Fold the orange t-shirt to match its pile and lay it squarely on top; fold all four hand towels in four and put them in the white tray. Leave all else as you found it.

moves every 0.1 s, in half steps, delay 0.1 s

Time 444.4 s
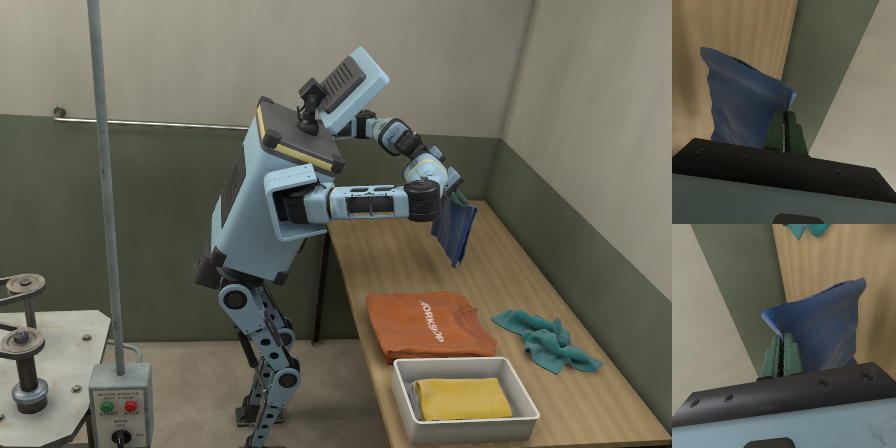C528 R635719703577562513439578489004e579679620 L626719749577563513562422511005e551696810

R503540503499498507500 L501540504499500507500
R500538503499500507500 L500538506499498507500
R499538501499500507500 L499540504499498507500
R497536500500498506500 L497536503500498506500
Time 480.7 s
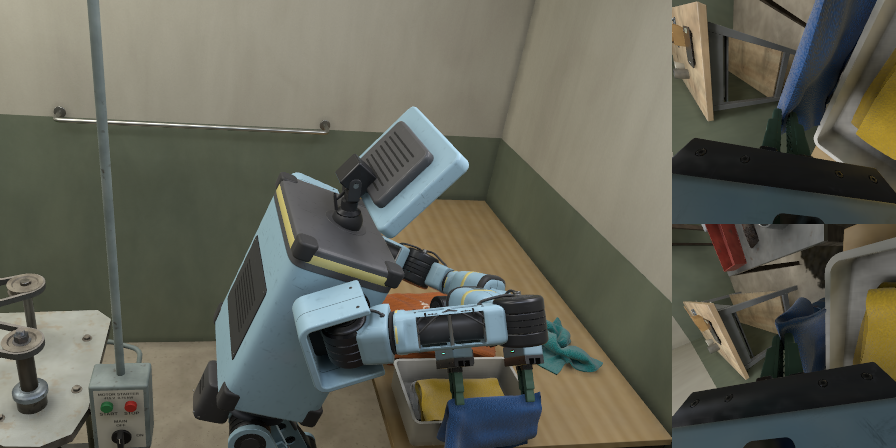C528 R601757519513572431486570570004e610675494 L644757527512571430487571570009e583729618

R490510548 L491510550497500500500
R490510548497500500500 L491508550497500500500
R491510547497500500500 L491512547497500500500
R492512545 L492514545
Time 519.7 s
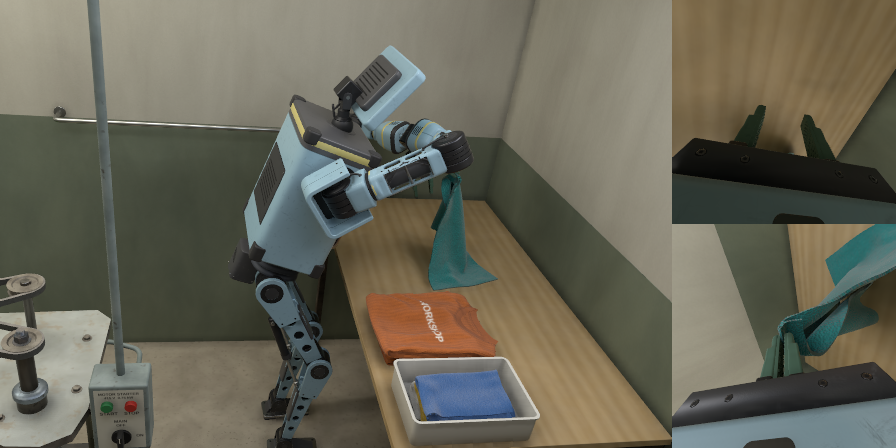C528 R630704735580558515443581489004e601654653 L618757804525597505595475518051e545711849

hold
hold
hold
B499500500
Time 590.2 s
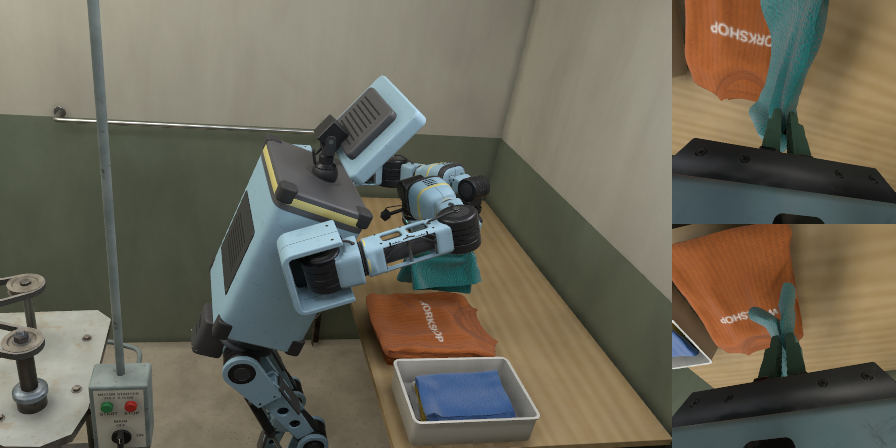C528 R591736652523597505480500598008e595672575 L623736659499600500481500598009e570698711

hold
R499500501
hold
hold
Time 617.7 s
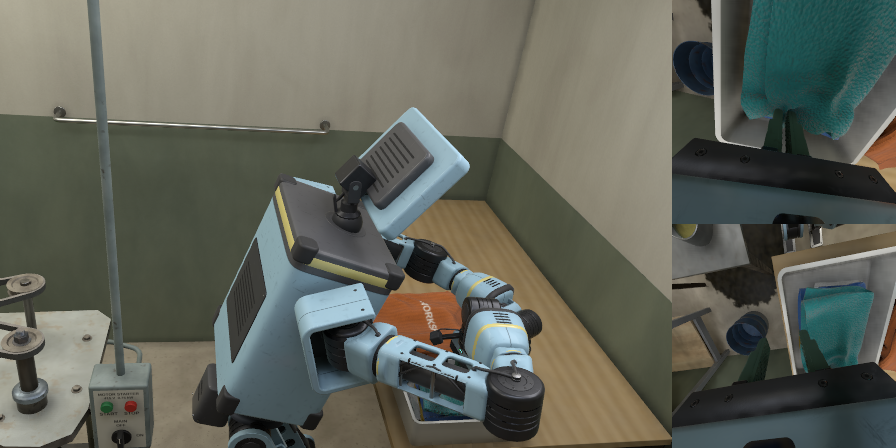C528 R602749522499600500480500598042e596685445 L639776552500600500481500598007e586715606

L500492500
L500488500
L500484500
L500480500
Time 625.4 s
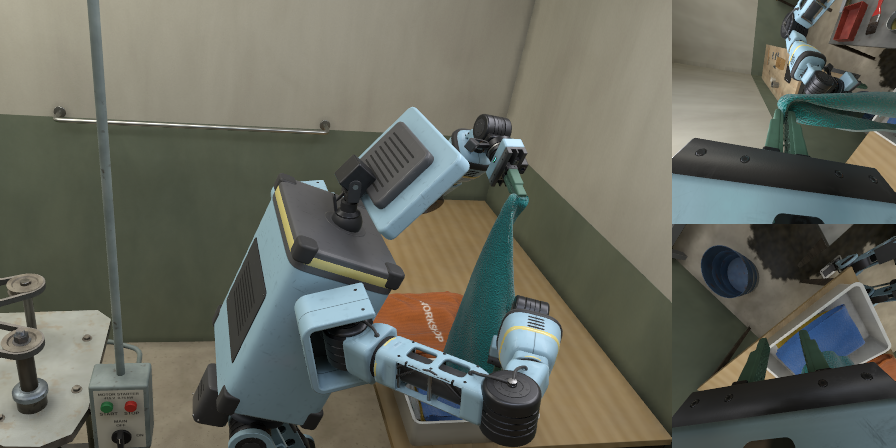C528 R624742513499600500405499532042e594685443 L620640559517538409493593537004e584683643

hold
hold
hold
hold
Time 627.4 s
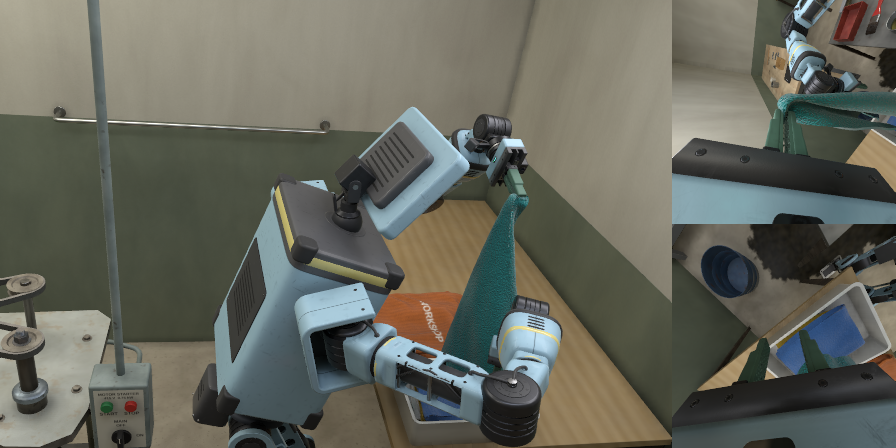C528 R624742513499600500405499532042e594685443 L620640559517538409493593537004e584683643

hold
hold
hold
hold
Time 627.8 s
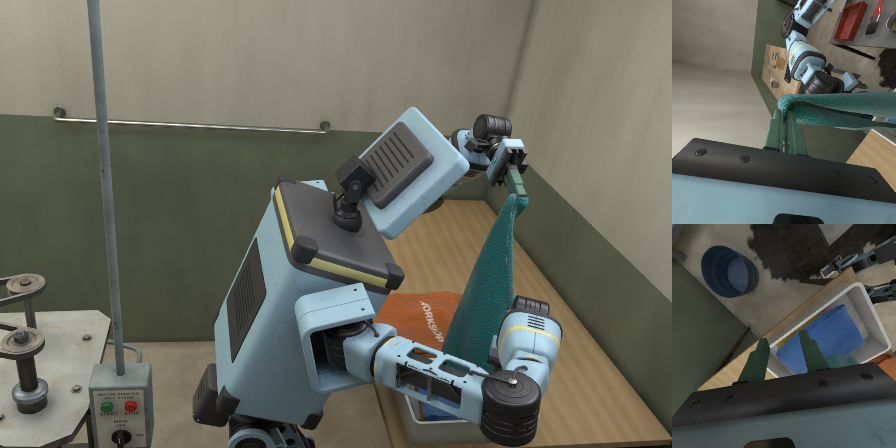C528 R624742513499600500405499532042e594685443 L620640559517538409493593537004e584683643

hold
hold
hold
hold
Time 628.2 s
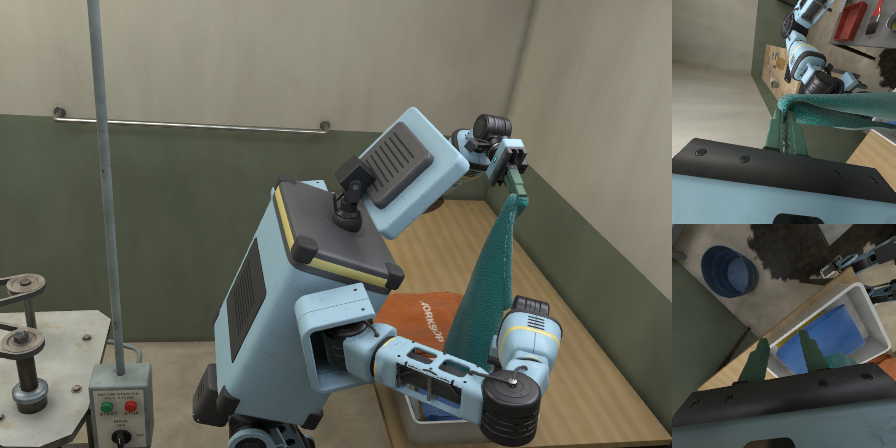C528 R624742513499600500405499532042e594685443 L620640559517538409493593537004e584683643

hold
hold
hold
hold
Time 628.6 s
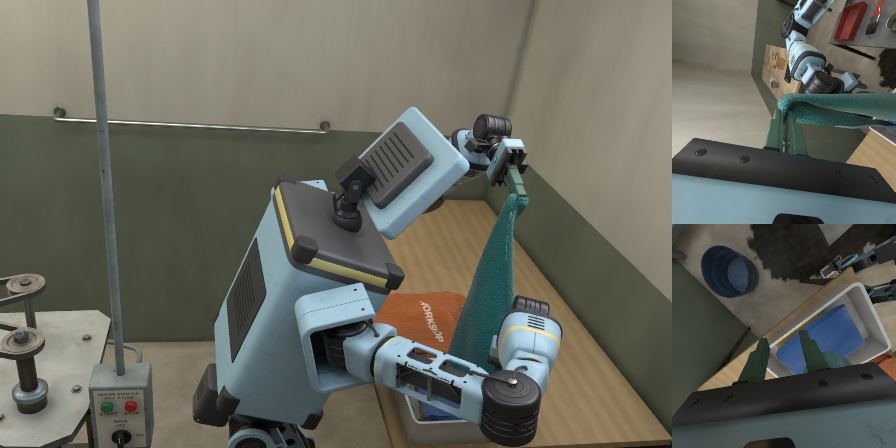C528 R624742513499600500405499532042e594685443 L620640559517538409493593537004e584683643

B500501500
B501503500
B501506500
B501508500
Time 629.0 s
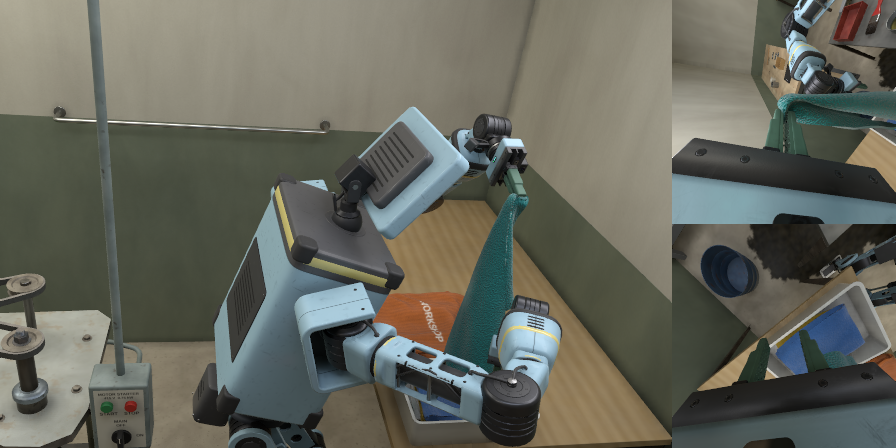C528 R624742514499600500405499532042e594685444 L620640559517538409493593537004e584683644

R500500503 B502510500
B502512500
B502514500
B503516500
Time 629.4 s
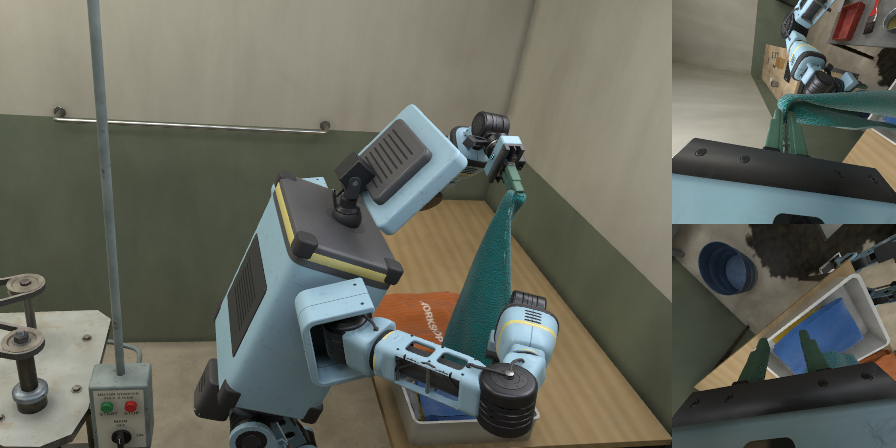C528 R624742520499600500405499533042e594685449 L620640565517538409493593537004e583683649

B504518500
B504521500
B504523500
B504524500
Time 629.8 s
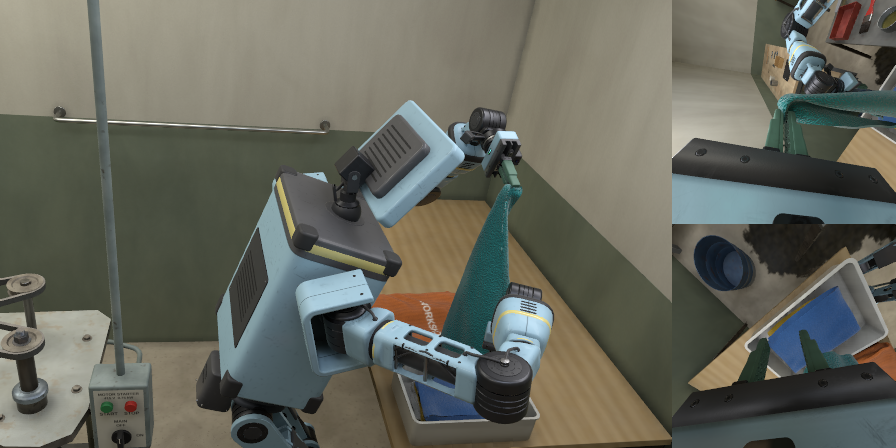C528 R624742529499600500405499533042e594685458 L620641574517538409493593537004e583683658

B505526500
B505528500
B505529500
B505531500
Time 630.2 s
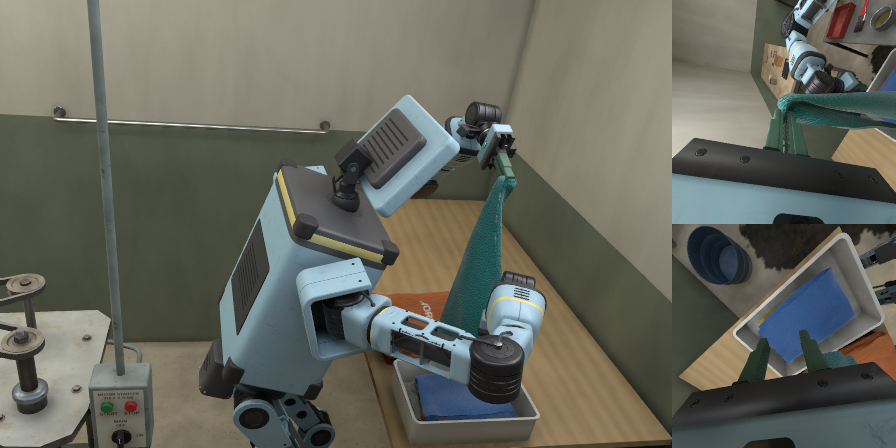C528 R624742541499600500405499532042e594685470 L620641586517538409493593537004e583683670

B506533500
B506534500
B507535500
B507536500
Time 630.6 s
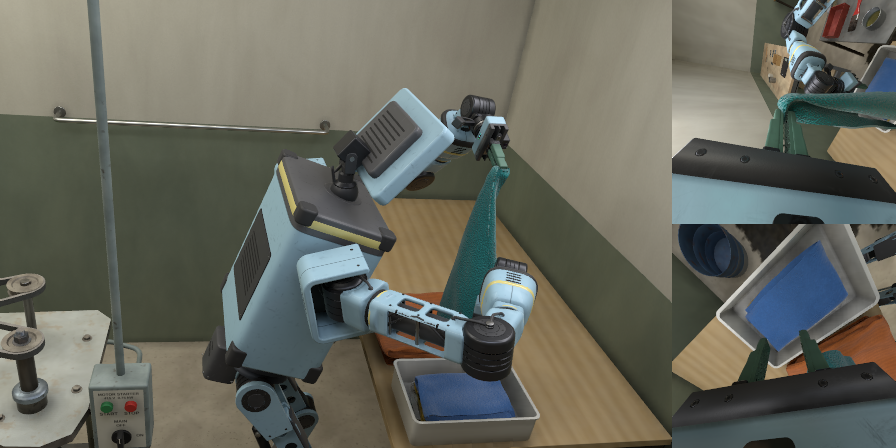C528 R624742556499600500405499532042e593685485 L619640601517538409493593537004e583683685

B507537500
B506538501
B507538501
B507539500
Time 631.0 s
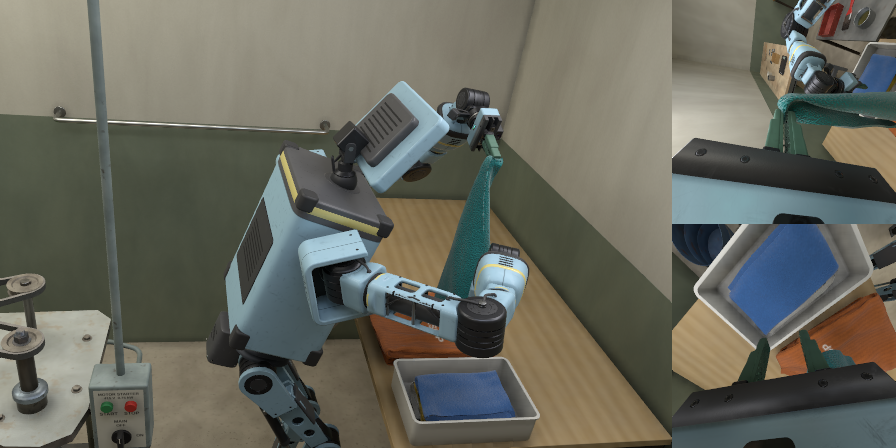C528 R623742572499600500405499532042e593685502 L619640618517538409493593537004e582683702

B507540500
B507540500
B508540500
B508541500
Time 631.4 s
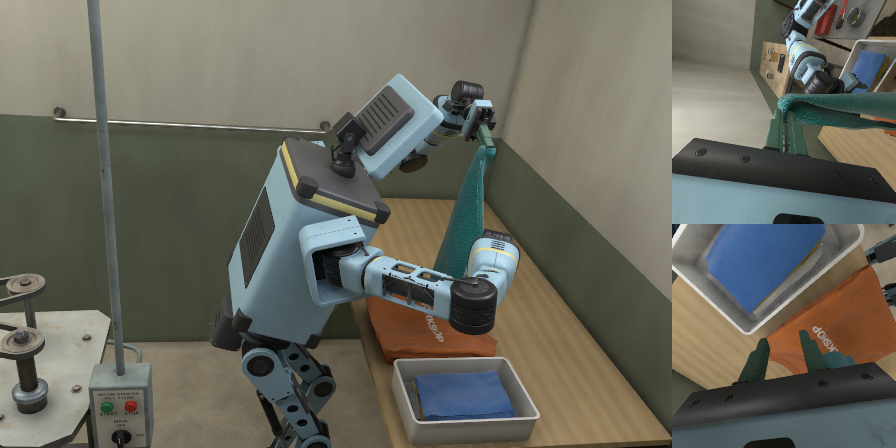C528 R623742590499600500405499532042e593685519 L618640635517537409493593537004e582683719

B507541500
B507541500
B507540500
B507540500
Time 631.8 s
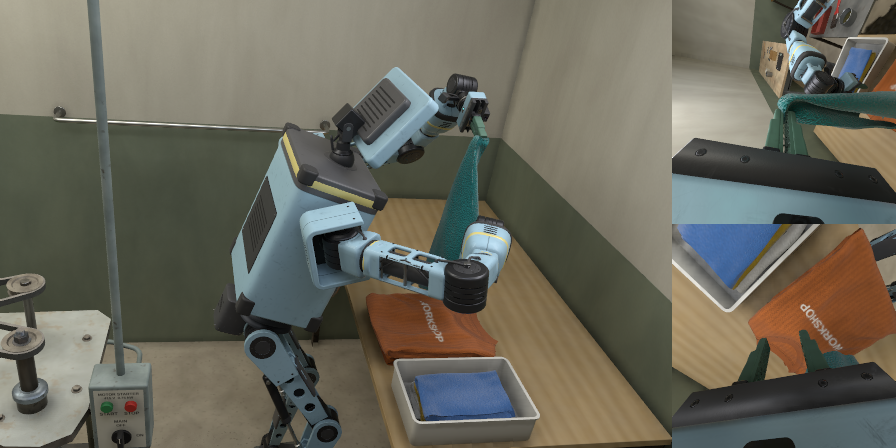C528 R623742608499600500405499532042e593685537 L618640653517537409493593537004e582683738

B507539500
B507538500
B507538500
B507537500
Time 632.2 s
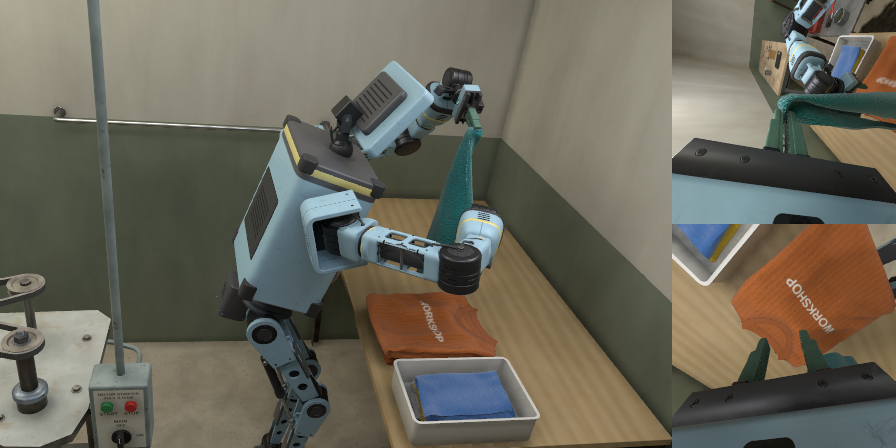C528 R623742625499600500405499532042e592685555 L618640670517538409493593537004e582683755

B507536500
B506535500
B506533500
B506532500
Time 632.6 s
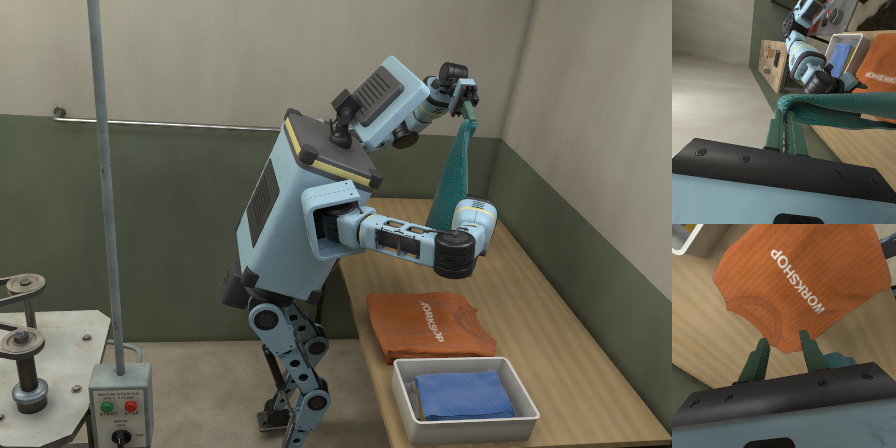C528 R622742641499600500405499532042e592685570 L618640686517537409493593537004e581683770

B505531500
B505529500
B505527501
B505526501
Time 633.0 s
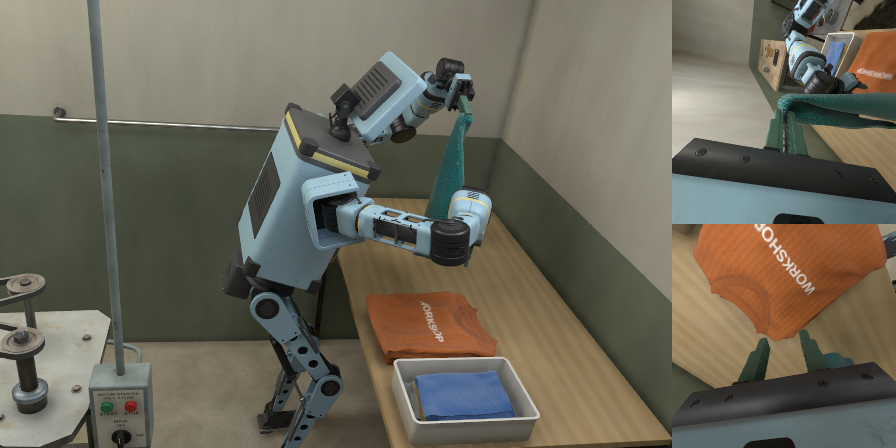C528 R622742654499600500405499532042e592685583 L617640699517537409493593537004e581683783

B504524500
B504522499
B504520500
B503518500
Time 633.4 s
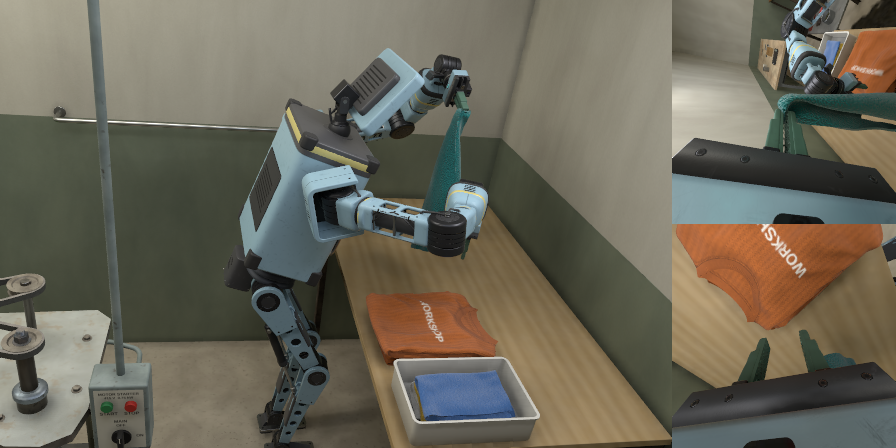C528 R622742664499600500405499532042e592685593 L617640709517537409493593537004e581683793

B503516500
B503514500
B502512500
B501509500
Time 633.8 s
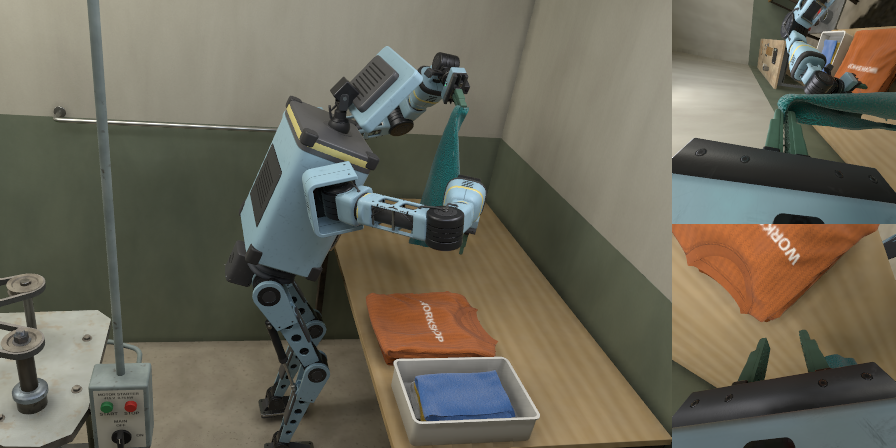C528 R622742670499600500405499532042e592685599 L617640715517537409493593537004e581683799

B501507500
B501505500
hold
hold
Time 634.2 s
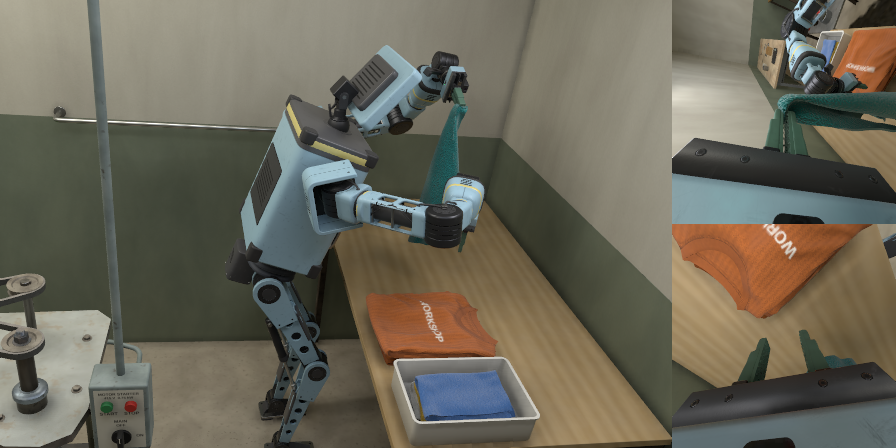C528 R622742672499600500405499532042e592685602 L617640718517537409493593537004e581683802

hold
hold
hold
hold
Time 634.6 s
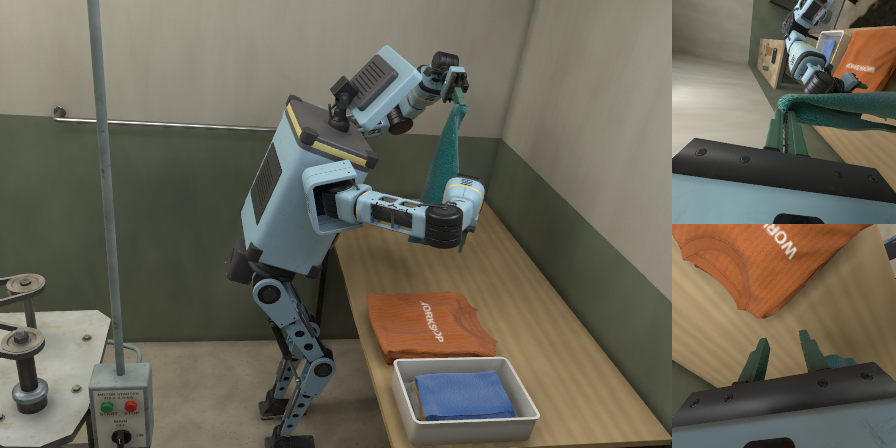C528 R622742672499600500405499532042e592685601 L617640717517538409493593537004e581683801

hold
hold
hold
hold
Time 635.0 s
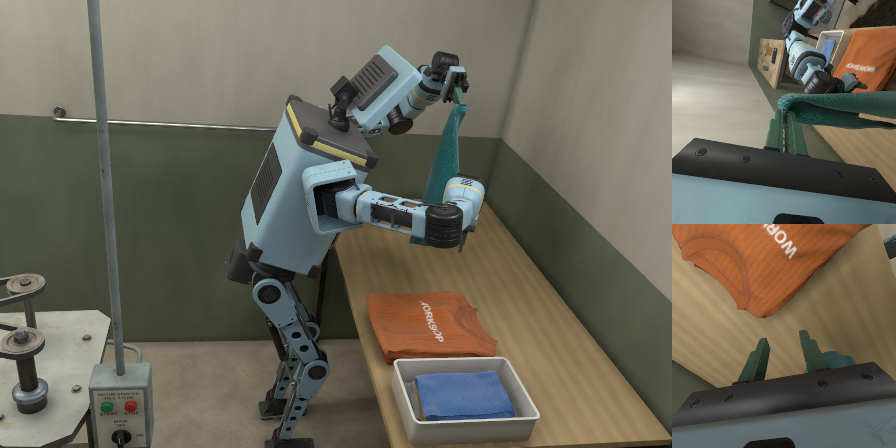C528 R622742672499600500405499532042e592685601 L617640717517538409493593537004e581683801

hold
hold
hold
hold
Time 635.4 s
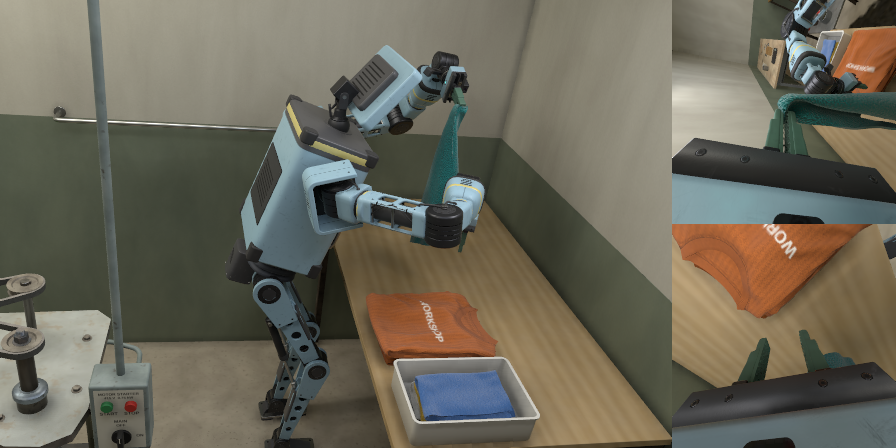C528 R622742672499600500405499532042e592685601 L617640717517538409493593537004e581683801

hold
hold
hold
hold
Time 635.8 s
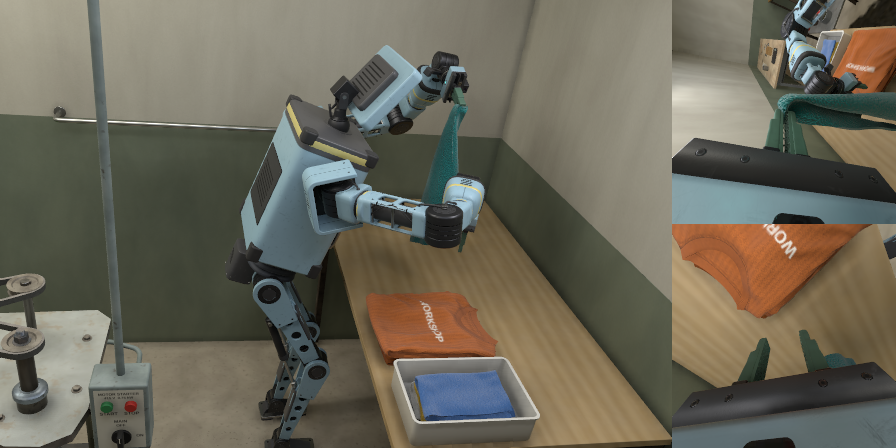C528 R622742672499600500405499532042e592685601 L617640717517538409493593537004e581683801

hold
hold
hold
hold
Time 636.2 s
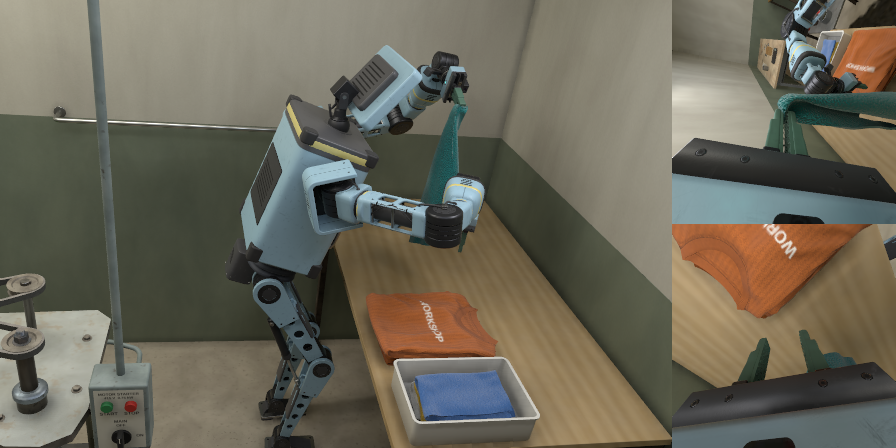C528 R622742672499600500405499532042e592685601 L617640717517538409493593537004e581683801

hold
hold
hold
B497499500
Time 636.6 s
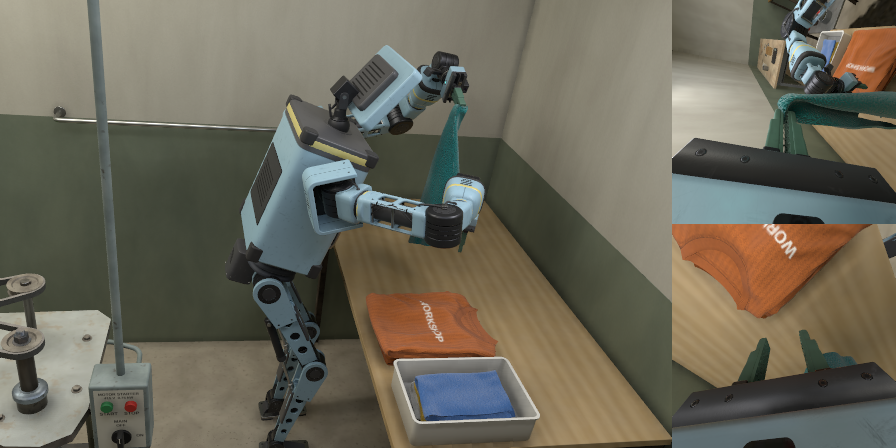C528 R622742672499600500405499532042e592685601 L617640717517538409493593537004e581683801

B486495500
B472489501
B459483501
B452481501
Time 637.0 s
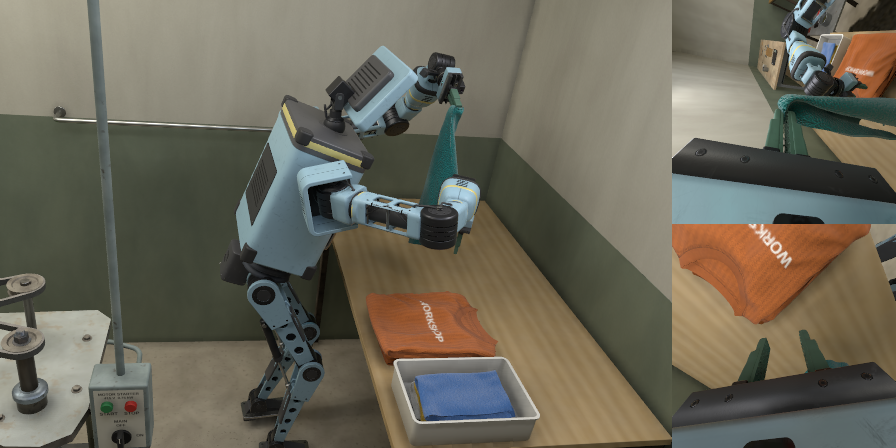C528 R613742667499600500405499532042e583685596 L609641712517537409492593536004e571683795

B453482501
B461485501
B474489501
B489495501
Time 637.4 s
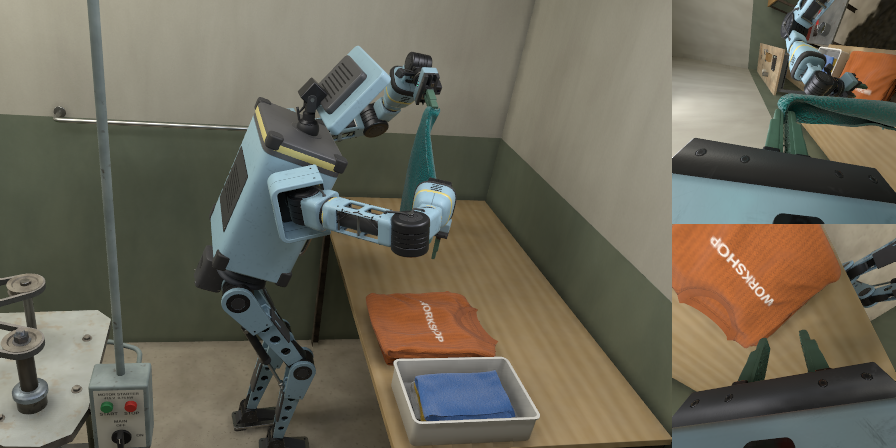C528 R596741656500600500405500532042e567685586 L591640701518538409493593537004e555683786

hold
hold
hold
hold
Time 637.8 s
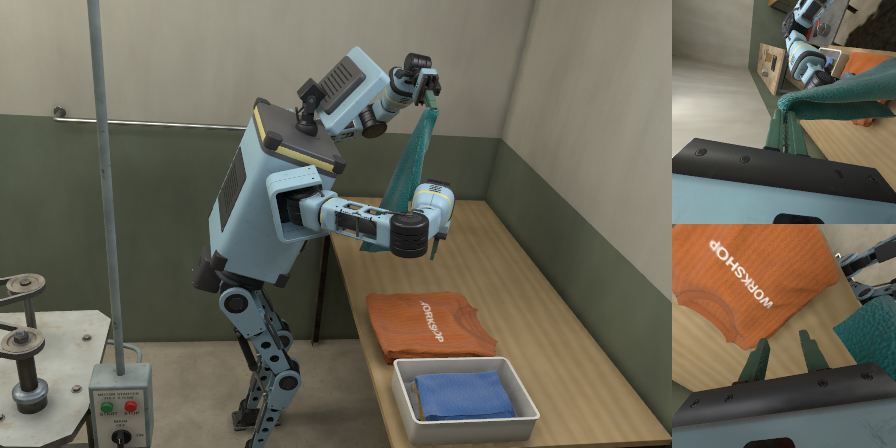C528 R597742657499600500405499532042e567685586 L593641702518537409492593537004e555683786

hold
hold
hold
hold
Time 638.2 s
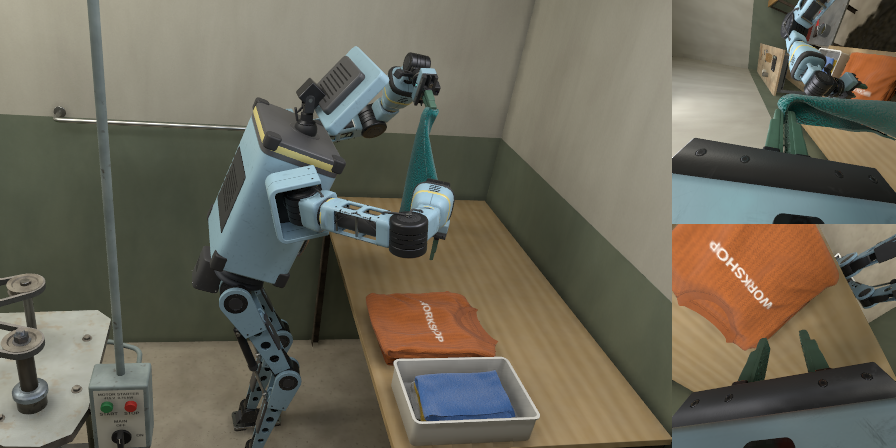C528 R597742656499600500405499532042e567685586 L592640701518538409492593537004e555683786

hold
hold
hold
hold
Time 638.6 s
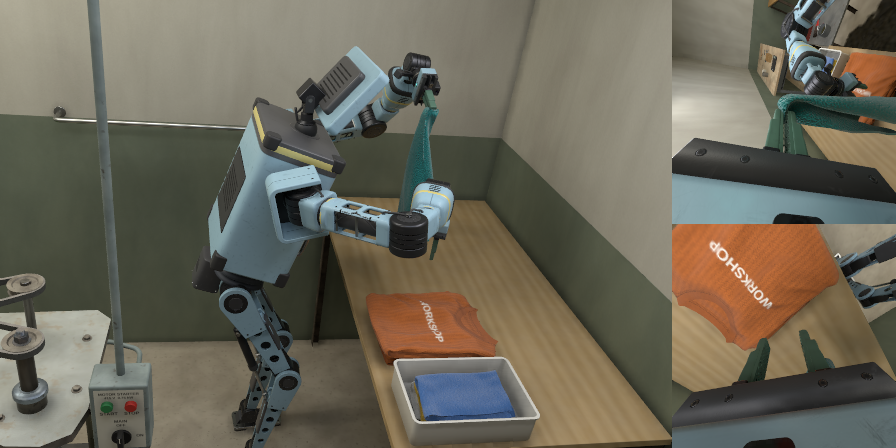C528 R597742656499600500405499532042e567685586 L592640701518538409492593537004e555683786

R502494507503502497500 L506502506500496500500
R503486514506504497500 L511502508500490500500
R505478521508506494500 L516502512500486500500
R505474527511508494500 L520502517499482499500
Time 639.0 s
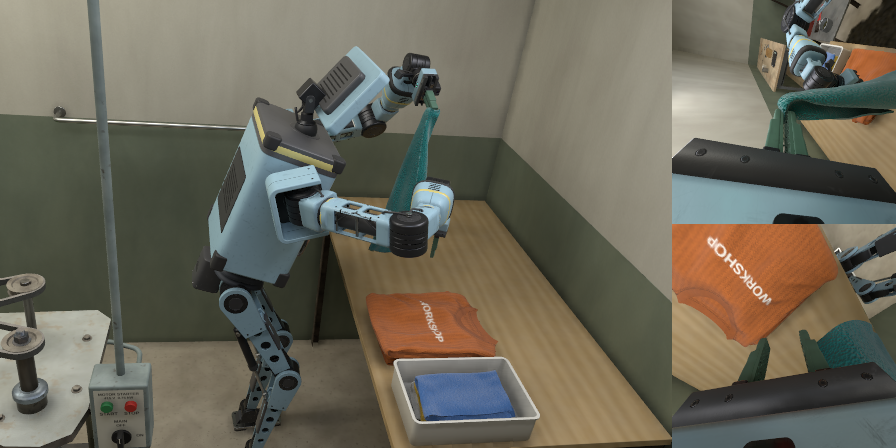C528 R597739659502600504406500534042e567684586 L594641703523538410490593537004e554683787

R508468532514508491500 L526504519499478499500
R508464535515510490500 L530506521499474501500
R508462538515512490500 L532504522499474501500
R508464538517512491500 L530504524500472500500
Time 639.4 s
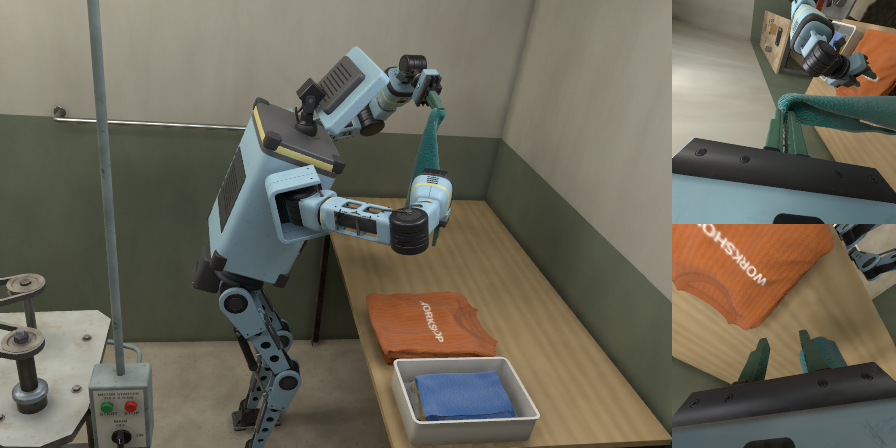C528 R599732667509599514409503542042e568682587 L600642707539537416483593534004e553683791

R508464538517510491500 L532506525500472500500
R508464538515510490500 L532506522500472500500
R508464538517512488500e502486507 L532504522500472500500
R506466537518512490500e499484504 L529504522500472500500
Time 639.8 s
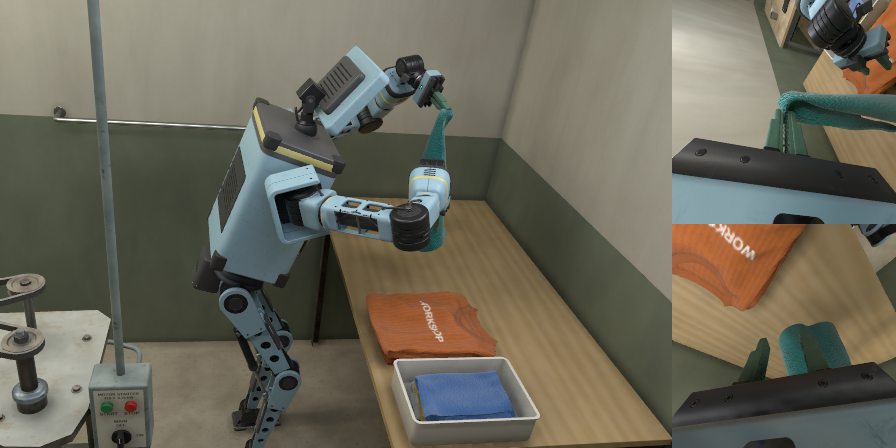C528 R601724675519595525413504550042e568680588 L607643713556538426477593530004e551681795

R506468537517512491500 L529504522500474500500
R506468537517512488500 L530504521500474500500
R505470535517510488500 L531506519500472500500
R505468535517510488500 L529506519500472500500
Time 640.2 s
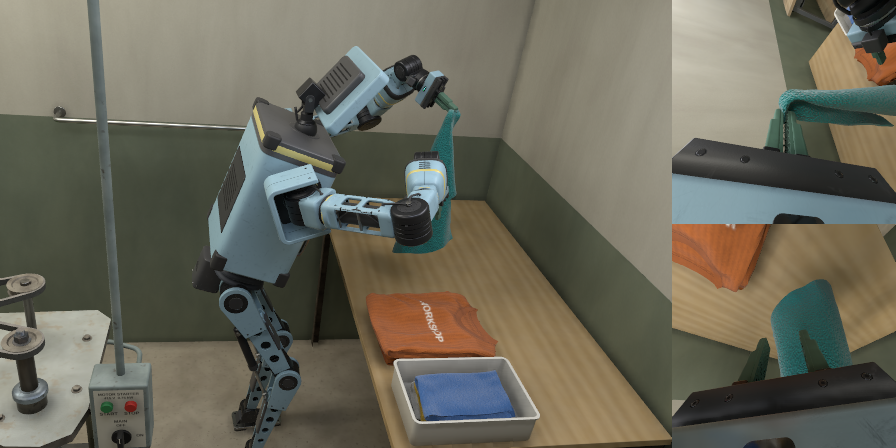C528 R602717683528590534418504557042e569678590 L614644717570538439471593525004e550680796

R505470535517512491500 L529504519500472500500
R503472534517512491500 L529504519500472500500
R503472534517510488500 L529504519500472500500
R502474532517510488500 L527506518500472500500
